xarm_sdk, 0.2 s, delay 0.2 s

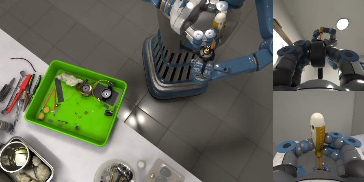R 422 -176 467, 75 66 8, 66 -71 -24, 12, tips 0 -18 107, 15 17 109, -15 16 108. L 421 -150 317, 8 -21 97, -88 45 17, 23, tips 0 23 115, 15 -22 117, -15 -22 117. Camera 687 -402 901, -31 4 -95, 14 99 0
right.set_servo_cartesian([421.9, -175.8, 467.4, -71.4, -75.2, -66.6])
right.set_gripper_position(88)
right.move_thumb(0.0, -17.6, 106.6)
right.move_index(15.3, 17.3, 108.8)
right.move_middle(-14.8, 16.3, 108.4)
left.set_servo_cartesian([420.8, -150.2, 316.5, 9.6, -8.6, 61.4])
left.set_gripper_position(167)
left.move_thumb(0.0, 22.9, 115.2)
left.move_index(15.2, -22.0, 116.7)
left.move_middle(-15.2, -22.4, 116.8)

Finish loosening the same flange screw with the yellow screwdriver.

right.set_servo_cartesian([413.8, -176.6, 468.7, -65.5, -75.4, -82.3])
right.set_gripper_position(0)
right.move_thumb(0.0, -8.5, 100.3)
right.move_index(15.1, 7.0, 101.7)
right.move_middle(-15.1, 9.0, 104.2)
left.set_servo_cartesian([424.6, -149.6, 320.3, -0.4, -11.6, 114.5])
left.set_gripper_position(54)
left.move_thumb(0.0, 6.9, 106.2)
left.move_index(7.1, -9.1, 109.7)
left.move_middle(-5.4, -10.4, 110.8)
